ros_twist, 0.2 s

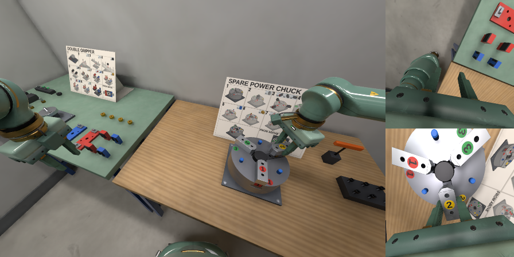R 426 -319 154, 0 1 -100, 98 19 0, 32. L 348 376 197, -1 0 -100, 99 -17 -1, 42. Base. Camera 153 0 536, 69 1 -72, 1 -100 0

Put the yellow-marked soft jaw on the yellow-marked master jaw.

right_twist: {linear: {x: 0.002, y: -0.002, z: -0.031}, angular: {x: 0.00, y: 0.00, z: 0.00}}
right_gripper: {position: 0.020}
left_twist: {linear: {x: 0.000, y: 0.000, z: 0.000}, angular: {x: 0.00, y: 0.00, z: 0.00}}
left_gripper: {position: 0.042}
cmd_vel: {linear: {x: 0.000, y: 0.000}, angular: {z: 0.00}}
